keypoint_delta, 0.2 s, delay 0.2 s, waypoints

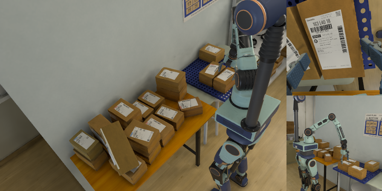R 460 1180 1367, -12 98 15, 67 19 -72, 115. Base. Camera 2027, -11 68 72, 99 16 0

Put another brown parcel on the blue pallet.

R478436489499500500499499500 B501500500
